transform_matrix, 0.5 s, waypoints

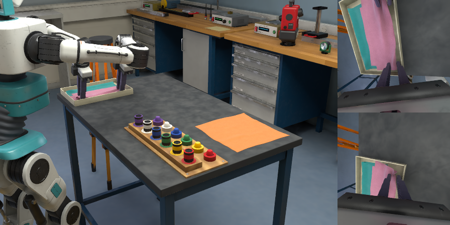R 541 -173 6, 15 27 -95, -49 -82 -31, 22. L 367 -73 13, 16 26 -95, -49 -82 -31, 22. Base. Camera -955 -1218 628, 82 43 -39, 46 -89 -2
right matrix: 0.859 -0.488 0.153 0.541 -0.511 -0.817 0.265 -0.173 -0.004 -0.306 -0.952 0.006; gripper: 0.022
left matrix: 0.859 -0.487 0.155 0.367 -0.511 -0.818 0.264 -0.073 -0.002 -0.306 -0.952 0.013; gripper: 0.022
base: 0.000 0.000 0.000

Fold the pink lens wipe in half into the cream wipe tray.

right matrix: 0.859 -0.488 0.155 0.539 -0.512 -0.819 0.259 -0.180 0.001 -0.302 -0.953 0.031
left matrix: 0.859 -0.489 0.153 0.367 -0.512 -0.818 0.261 -0.051 -0.002 -0.302 -0.953 0.063
base: 0.000 0.000 0.001
